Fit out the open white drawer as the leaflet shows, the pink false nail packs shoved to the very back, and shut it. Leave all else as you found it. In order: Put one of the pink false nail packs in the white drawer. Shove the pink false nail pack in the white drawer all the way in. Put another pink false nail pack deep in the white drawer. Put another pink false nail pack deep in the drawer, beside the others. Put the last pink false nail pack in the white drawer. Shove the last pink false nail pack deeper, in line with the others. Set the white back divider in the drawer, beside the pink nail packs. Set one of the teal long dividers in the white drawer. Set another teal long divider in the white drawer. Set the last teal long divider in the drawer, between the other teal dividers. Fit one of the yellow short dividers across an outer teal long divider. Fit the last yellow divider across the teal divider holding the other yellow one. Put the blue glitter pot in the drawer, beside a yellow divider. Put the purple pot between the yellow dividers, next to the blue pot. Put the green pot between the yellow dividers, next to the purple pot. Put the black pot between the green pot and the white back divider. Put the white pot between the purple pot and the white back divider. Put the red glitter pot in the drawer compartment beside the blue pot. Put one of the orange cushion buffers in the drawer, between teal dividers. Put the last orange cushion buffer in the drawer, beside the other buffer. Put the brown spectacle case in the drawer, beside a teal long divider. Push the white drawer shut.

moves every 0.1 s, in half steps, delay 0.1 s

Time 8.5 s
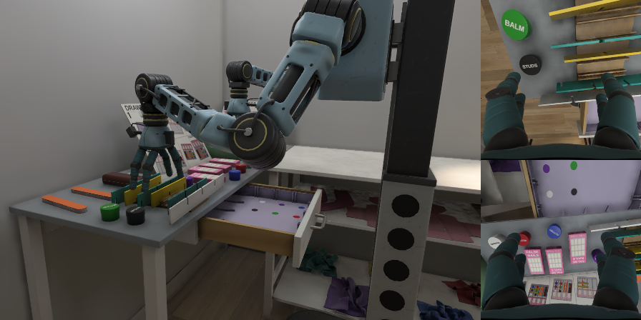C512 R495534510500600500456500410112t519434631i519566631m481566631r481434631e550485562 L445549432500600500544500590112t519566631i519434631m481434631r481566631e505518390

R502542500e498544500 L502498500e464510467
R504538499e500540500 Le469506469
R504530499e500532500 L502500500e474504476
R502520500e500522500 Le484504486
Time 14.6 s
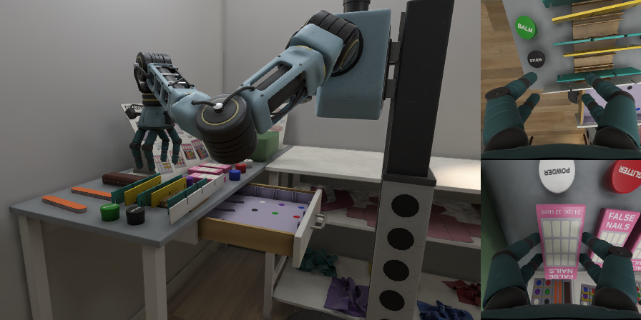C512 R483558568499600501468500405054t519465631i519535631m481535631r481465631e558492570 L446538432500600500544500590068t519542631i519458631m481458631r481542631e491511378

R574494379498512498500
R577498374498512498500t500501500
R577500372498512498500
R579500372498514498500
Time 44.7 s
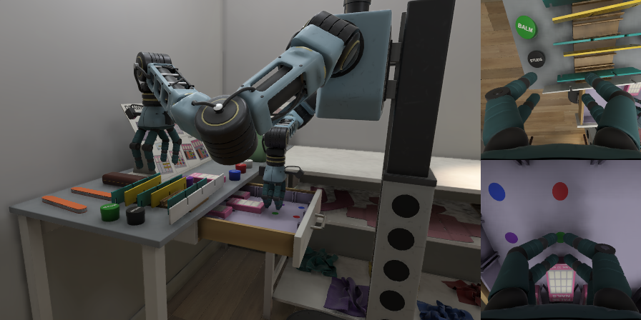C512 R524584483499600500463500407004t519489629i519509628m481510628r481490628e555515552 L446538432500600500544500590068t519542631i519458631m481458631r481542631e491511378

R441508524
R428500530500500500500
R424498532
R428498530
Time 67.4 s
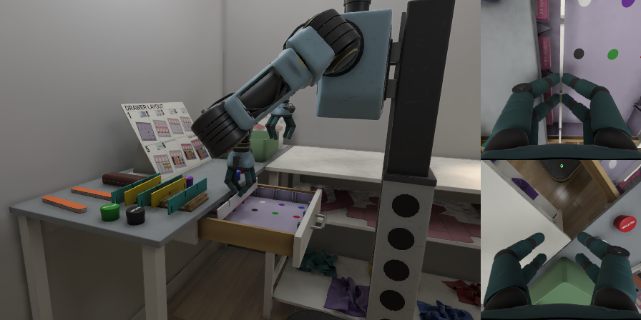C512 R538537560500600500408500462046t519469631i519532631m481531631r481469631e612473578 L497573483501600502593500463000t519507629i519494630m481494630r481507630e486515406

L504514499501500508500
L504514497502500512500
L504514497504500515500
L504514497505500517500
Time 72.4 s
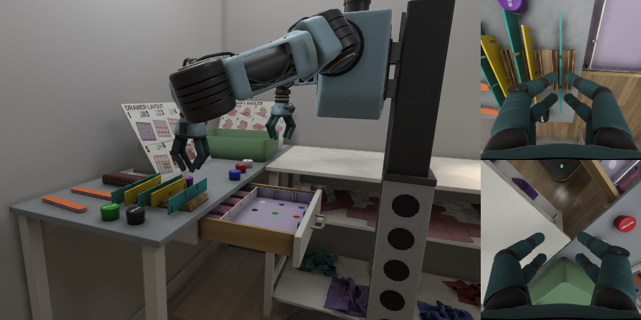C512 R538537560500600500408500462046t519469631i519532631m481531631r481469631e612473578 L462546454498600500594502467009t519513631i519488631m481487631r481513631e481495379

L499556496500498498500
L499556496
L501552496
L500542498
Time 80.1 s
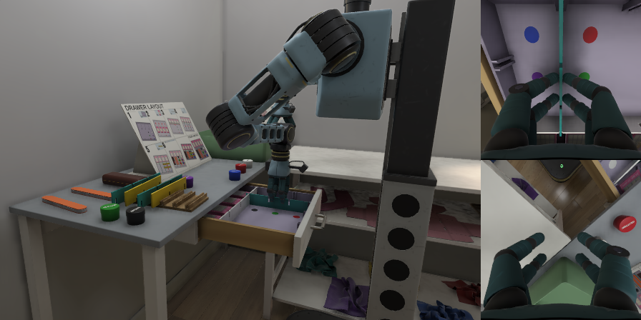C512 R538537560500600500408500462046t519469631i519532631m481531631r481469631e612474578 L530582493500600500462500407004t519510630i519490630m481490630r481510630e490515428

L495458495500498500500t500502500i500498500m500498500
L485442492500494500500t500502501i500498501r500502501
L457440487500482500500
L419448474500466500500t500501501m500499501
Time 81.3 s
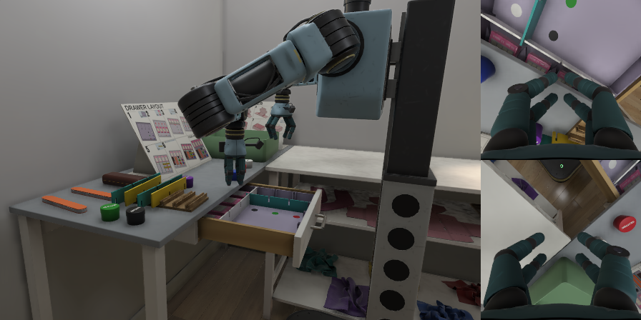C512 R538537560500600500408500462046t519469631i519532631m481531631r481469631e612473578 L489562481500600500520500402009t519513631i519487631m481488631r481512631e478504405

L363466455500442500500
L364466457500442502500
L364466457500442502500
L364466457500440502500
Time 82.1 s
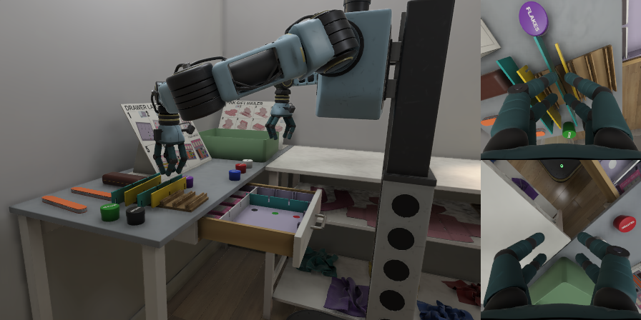C512 R538537560500600500408500462046t519469631i519532631m481531631r481469631e612473578 L442551466500600500578500437009t519513631i519487631m481488631r481512631e475495397

L389472465498452502500
L415478473498464502500
L447486482498476502500
hold
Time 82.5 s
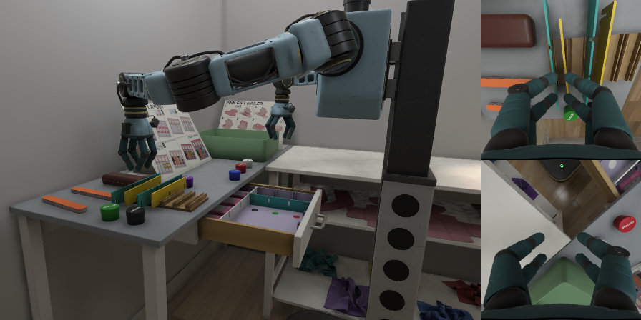C512 R538537560500600500408500462046t519469631i519532631m481531631r481469631e612473578 L423546460501600500593500463009t519513631i519487631m481488631r481512631e473491402

L491496495
hold
hold
hold
L502514500
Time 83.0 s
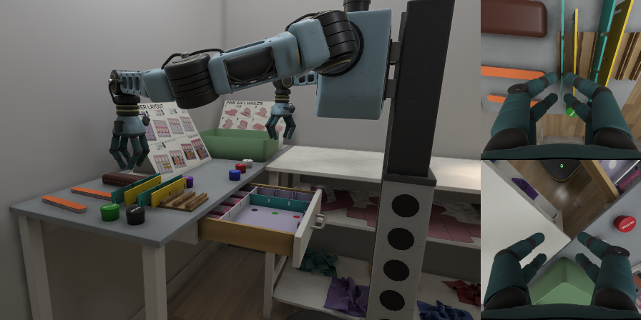C512 R538537560500600500408500462046t519469631i519532631m481531631r481469631e612473578 L419546459500600500595500468009t519513631i519487631m481488631r481512631e473490404

L504530499
L504548499e503512508
L504558499
L502552500
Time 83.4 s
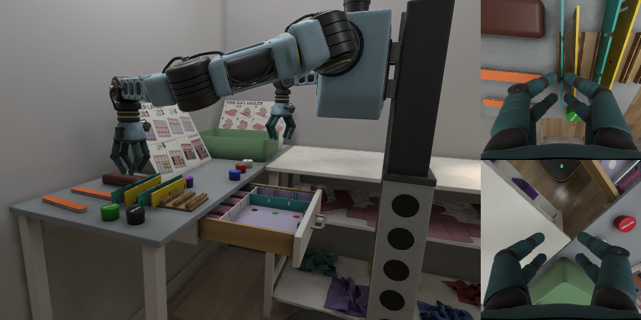C512 R538537560500600500408500462046t519469631i519532631m481531631r481469631e612473578 L419551460500600500595500468009t519513631i519487631m481488631r481512631e473492405

L502538500
L502526498
L502522498
L502520498
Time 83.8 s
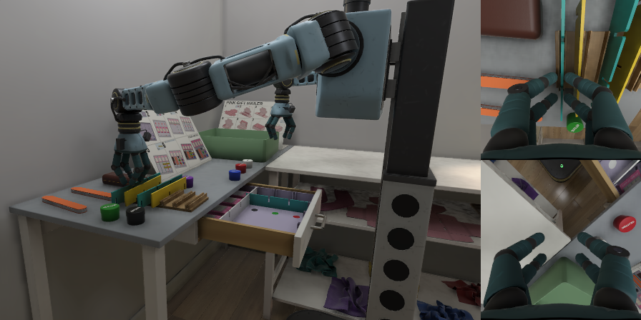C512 R538537560500600500408500462046t519469631i519532631m481531631r481469631e612473578 L419558460500600500595500468009t519513631i519487631m481488631r481512631e474494406

L502518498
L504512497
hold
hold
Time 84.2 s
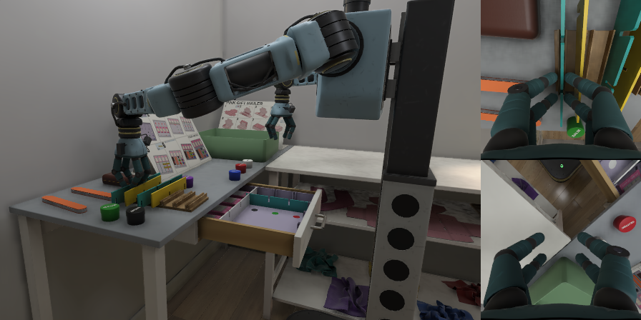C512 R538537560500600500408500462046t519469631i519532631m481531631r481469631e612473578 L419561460500600500595500468009t519513631i519487631m481488631r481512631e474495407

hold
hold
Lt500495500i500505500m500506500r500495500
hold
Lt500494500i500506500m500506500r500495500
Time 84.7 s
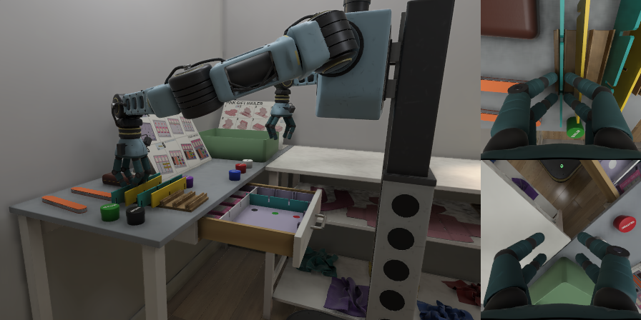C512 R538537560500600500408500462046t519469631i519532631m481531631r481469631e612473578 L420561460500600500595500468008t519512631i519488631m481488631r481512631e474495406

Li500506500m500501500r500495500
Lt500490494i500516492m500516491r500485492
Lt500480487i500530480m500531479r500471480
Lt500473481i500539467m500540467r500462468
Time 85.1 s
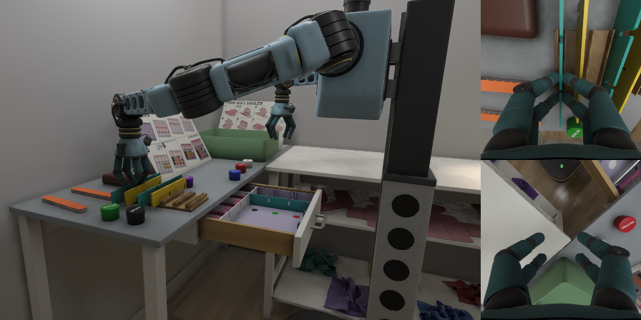C512 R538537560500600500408500462046t519469631i519532631m481531631r481469631e612473578 L420561460500600500595500468000t519507631i519492632m481492631r481507631e474495406

Lt500474483i500537469m500538469r500463470
Lr500464471
Lt500475484
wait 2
L502484498
L504466497
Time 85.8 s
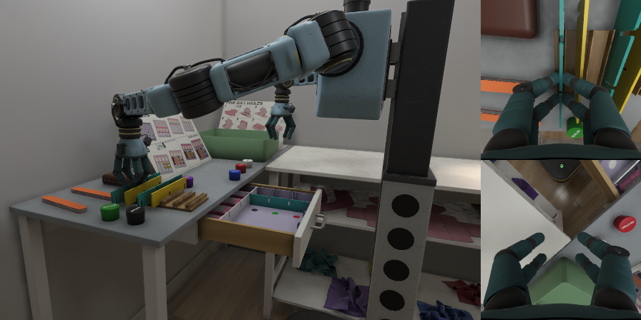C512 R538537560500600500408500462046t519469631i519532631m481531631r481469631e612473578 L420561460500600500595500468000t519507630i519493631m481493631r481507630e474495406

L504436497
L510418498502504500500
L534424497500516500500
L564444496500534500500
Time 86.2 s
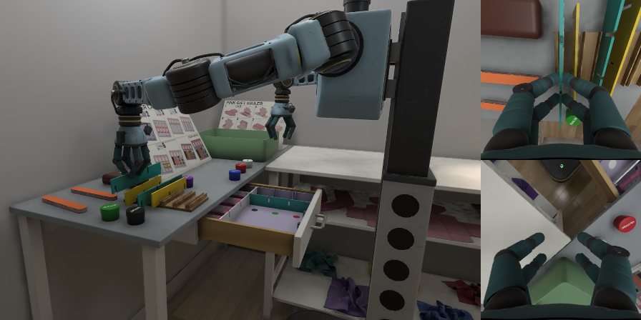C512 R538537560500600500408500462046t519469631i519532631m481531631r481469631e612473578 L420551460499600500594501466000t519507630i519493631m481493631r481507630e473493404

L598474493500552500500e509498432
L624494490500566498500e515502427
L640506490500574498500
L646512489500576498500
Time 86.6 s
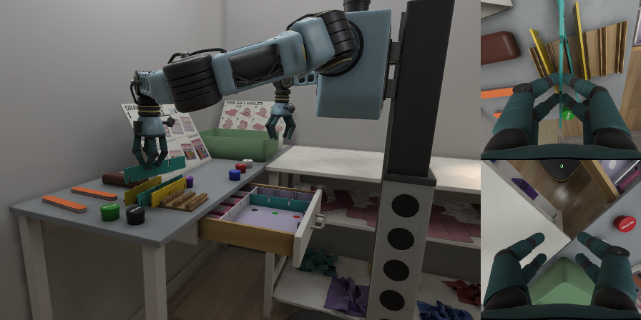C512 R538537560500600500408500462046t519469631i519532631m481531631r481469631e612473578 L436546459498600500580502440000t519507630i519493631m481493631r481507630e474492393

L646514491500578498500
L646514491499578496500
L646514491499578496500
L646514491499578496500
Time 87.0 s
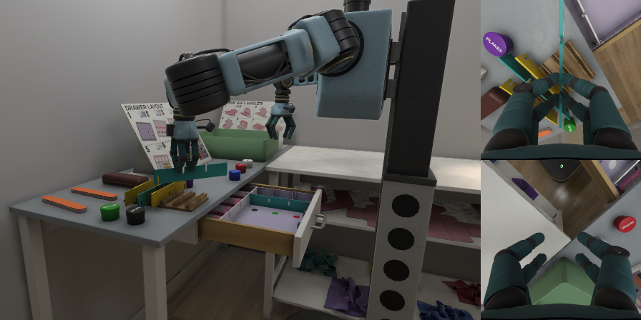C512 R538537560500600500408500462046t519469631i519532631m481531631r481469631e612473578 L457548457498600501551502414000t519507630i519493631m481493631r481507630e478493383

L646514491500578498500
L648512491500578498500
L646512491500578498500e505512503
L644516491500576498500e500514514
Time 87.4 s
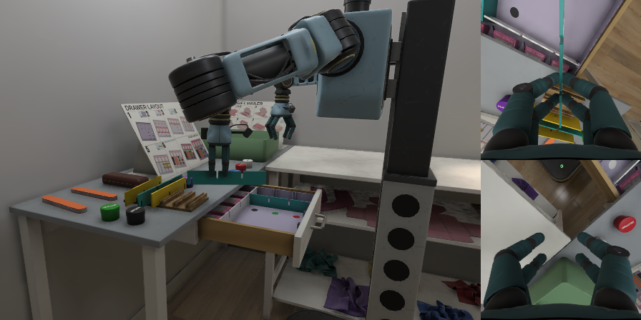C512 R538537560500600500408500462046t519469631i519532631m481531631r481469631e612473578 L484550456498600501503501400000t519507630i519493631m481493631r481507630e480495379

L624528492500566498500e503524520
L598546495500552498500e505530519
L562570496500534498500
L532586497
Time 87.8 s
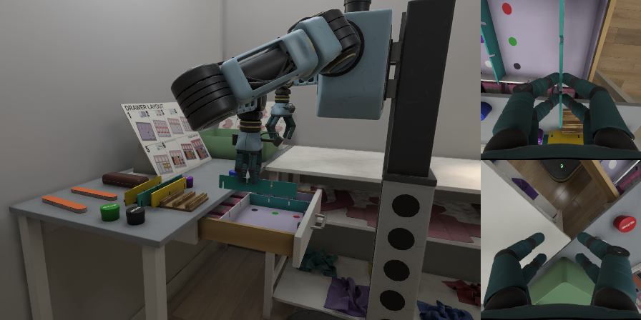C512 R538537560500600500408500462046t519469631i519532631m481531631r481469631e612473578 L504556455499600501467500406000t519507630i519493631m481493631r481507630e481498381

L512580498
L506562497
L502536498
L502516498500500500500
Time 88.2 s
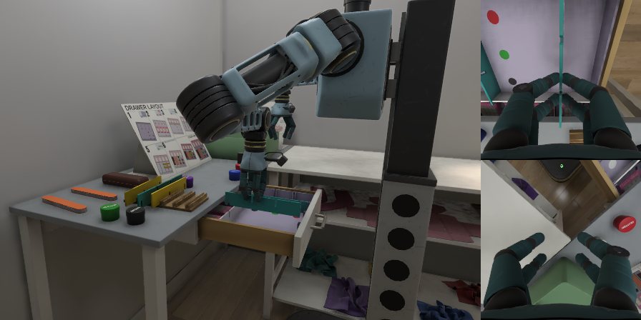C512 R538537560500600500408500462046t519469631i519532631m481531631r481469631e612473578 L506568455499600501463500407000t519507630i519493631m481493631r481507630e483503382

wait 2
Lt500476485i500537469
hold
L500502498
L500506498
L499510496
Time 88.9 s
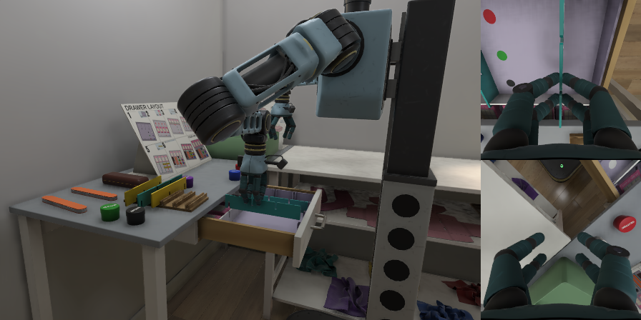C512 R538537560500600500408500462046t519469631i519532631m481531631r481469631e612473578 L506570455499600501463500407000t519507630i519494631m481493631r481507630e484504382

L500512498
L502514498
L502514498
L502514498
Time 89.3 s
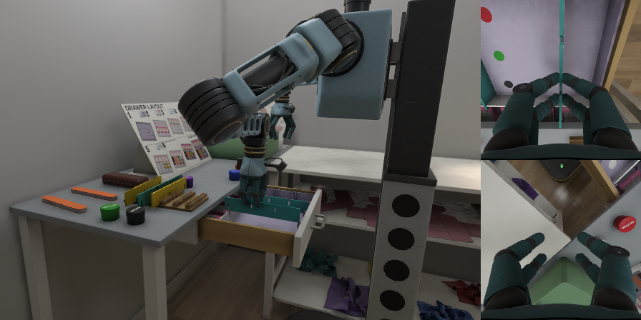C512 R538537560500600500408500462046t519469631i519532631m481531631r481469631e612473578 L506572455499600501463500407000t519507630i519494631m481493631r481507630e484505382

L502514498
L504514497
L504514497
L502514498
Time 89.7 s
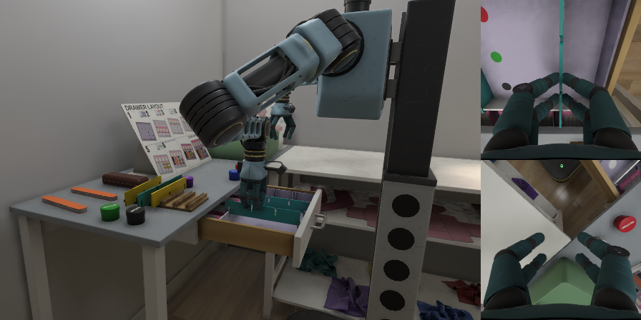C512 R538537560500600500408500462046t519469631i519532631m481531631r481469631e612473578 L506574455499600501463500407000t519507630i519493631m481493631r481507630e484505382

L502514498
L502514498
L502514498
L500514498
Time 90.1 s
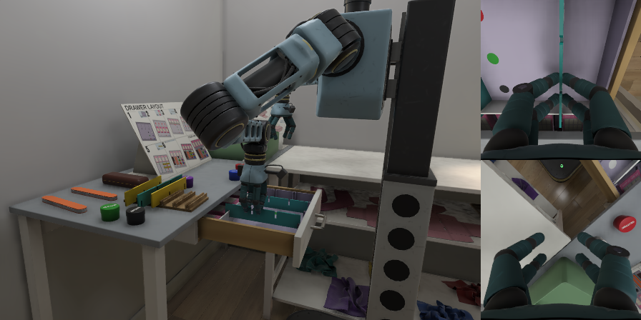C512 R538537560500600500408500462046t519469631i519532631m481531631r481469631e612473578 L507577455499600501463500407000t519507630i519493631m481493631r481507630e485506383

L500514498500500500500
L500516498
L502516498t500476486i500538468
L502514498
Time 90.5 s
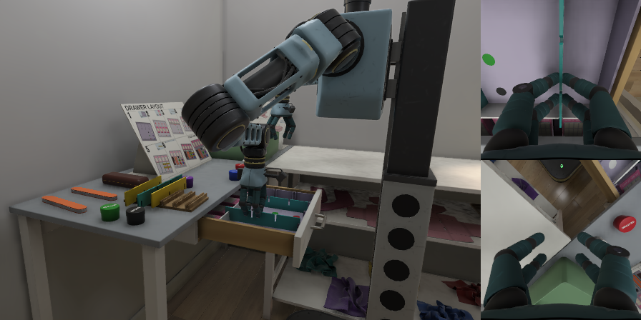C512 R538537560500600500408500462046t519469631i519532631m481531631r481469631e612473578 L506579454500600500463500407000t519507630i519493631m481493631r481507630e485507383

L502514498
L502514498500500500500
L502516498
L502514498
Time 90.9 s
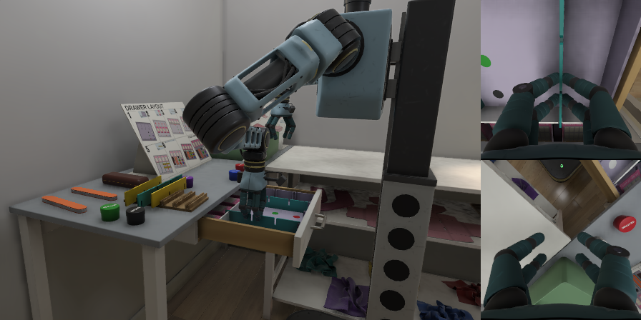C512 R538537560500600500408500462046t519469631i519532631m481531631r481469631e612473578 L506581454500600500463500407000t519507630i519494631m481493631r481507630e486508383

L502516498
L500500498
Lt500475483i500536470
hold
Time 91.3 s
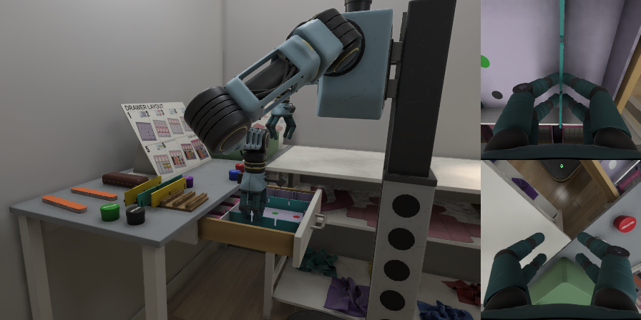C512 R538537560500600500408500462046t519469631i519532631m481531631r481469631e612473578 L506582455500600500463500407000t519507630i519494631m481494630r481507630e486508383

L502500498
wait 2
Lt500484491i500525484m500525484r500476485
Lt500497499i500505498m500505498r500495498
Lt500502500i500498500m500498500r500502500
Lt500503500i500497500m500497500r500503500
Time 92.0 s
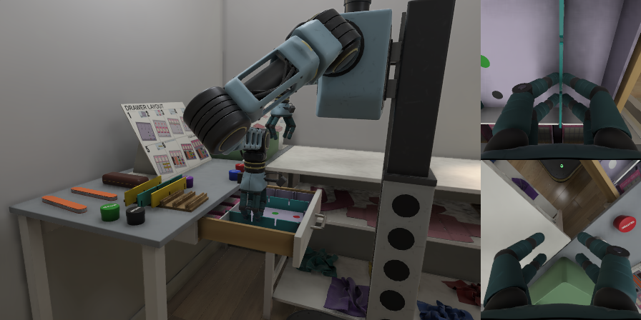C512 R538537560500600500408500462046t519469631i519532631m481531631r481469631e612473578 L507582454500600500463500407000t519508630i519492631m481492631r481508631e486508383

hold
hold
L500494498
L500480498i500498500m500498500r500501500
L496460499500502500500t500501501r500502500
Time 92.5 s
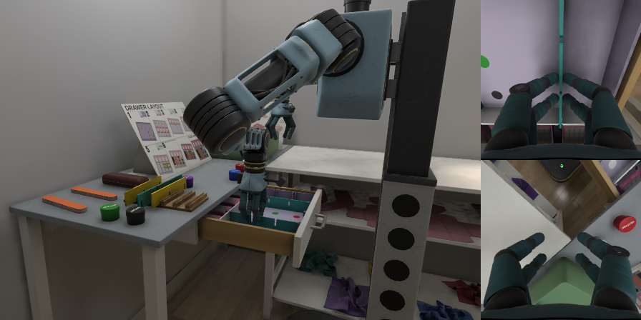C512 R538537560500600500408500462046t519469631i519532631m481531631r481469631e612474578 L507582454500600500463500407004t519510630i519490631m481490631r481510630e486508383

L486442500500510500500t500502501i500498500m500498500
L460432504500528500500t500502501
L422432508500552500500i500499500
L388438512500574500500t500501500
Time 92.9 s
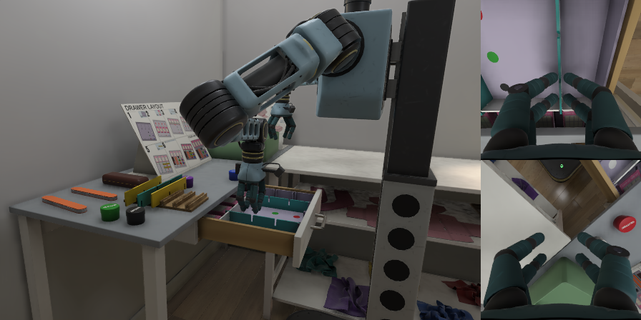C512 R538537560500600500408500462046t519469631i519532631m481531631r481469631e612473578 L504573455500600500458500409007t519512631i519488631m481488631r481512630e484505382

L369442515500588500500r500501500
L361442516500594500500
L361442516500594500500
L360440514500594502500
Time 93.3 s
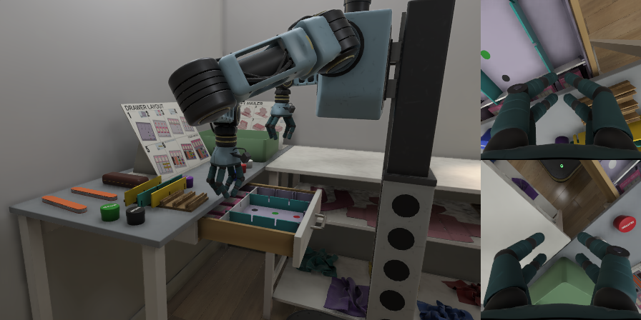C512 R538537560500600500408500462046t519469631i519532631m481531631r481469631e612473578 L484564457500600500422500438009t519512631i519487631m481488631r481512630e479495382

L360442514500594502500
L362442514500594502500
L364444513500594502500
L379448513500584502500e480468542
